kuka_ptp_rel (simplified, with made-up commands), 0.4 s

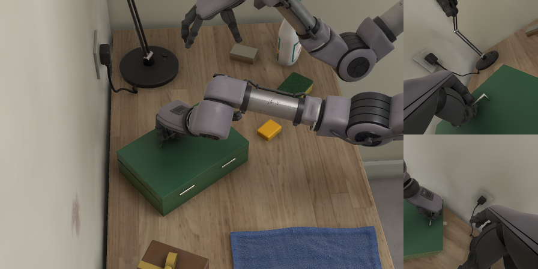R joints 45 -14 97 -14 -105 -2, 613 -191 259, 0 0 -100, 100 0 0, 96, tips 15 -12 123, 26 105 124, 5 106 125, -16 106 122, -40 102 103. L joints 54 -21 43 22 -60 -52, 709 -59 88, 18 -15 -97, -51 83 -22, 0, tips 15 -44 123, 21 -51 125, 5 -49 124, -11 -50 122, -28 -48 110. Torso joints 437. Camera 719 1011 1262, -4 -67 -74, -100 7 0

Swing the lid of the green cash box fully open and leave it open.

L: PTP_REL {A1 -3.43, A2 -0.43, A3 11.41, A4 -2.77, A5 -7.57, A6 2.65}
